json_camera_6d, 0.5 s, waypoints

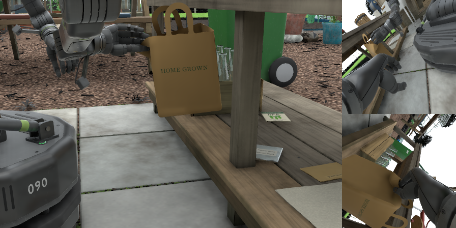R -72 -188 1062, 98 -2 19, -19 -27 94, 0, tips 21 43 124, 16 55 126, 5 42 123, -12 47 122, -28 49 109. L -361 -141 1268, 21 98 1, -58 12 80, 44, tips 15 -17 124, 21 -76 125, 4 -76 125, -12 -77 122, -28 -78 109. Camera 550, -1 -96 -28
{"right": {"position": [-0.072, -0.188, 1.062], "rotation": [-0.031, 0.961, 0.274, -0.192, -0.274, 0.942], "gripper": 0.000, "thumb": [0.021, 0.043, 0.124], "index": [0.016, 0.055, 0.126], "middle": [0.005, 0.042, 0.123], "ring": [-0.012, 0.047, 0.122], "little": [-0.028, 0.049, 0.109]}, "left": {"position": [-0.361, -0.141, 1.268], "rotation": [-0.784, 0.178, -0.595, -0.583, 0.119, 0.804], "gripper": 0.044, "thumb": [0.015, -0.017, 0.124], "index": [0.021, -0.076, 0.125], "middle": [0.004, -0.076, 0.125], "ring": [-0.012, -0.077, 0.122], "little": [-0.028, -0.078, 0.109]}}

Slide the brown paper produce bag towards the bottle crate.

{"right": {"position": [-0.060, -0.181, 1.072], "rotation": [-0.031, 0.961, 0.273, -0.196, -0.274, 0.942], "gripper": 0.000, "thumb": [0.018, 0.063, 0.115], "index": [0.019, 0.036, 0.120], "middle": [0.005, 0.041, 0.122], "ring": [-0.012, 0.048, 0.122], "little": [-0.028, 0.050, 0.109]}, "left": {"position": [-0.361, -0.141, 1.268], "rotation": [-0.784, 0.178, -0.595, -0.583, 0.117, 0.804], "gripper": 0.044, "thumb": [0.015, -0.017, 0.124], "index": [0.021, -0.076, 0.126], "middle": [0.004, -0.076, 0.125], "ring": [-0.012, -0.077, 0.122], "little": [-0.027, -0.078, 0.109]}}
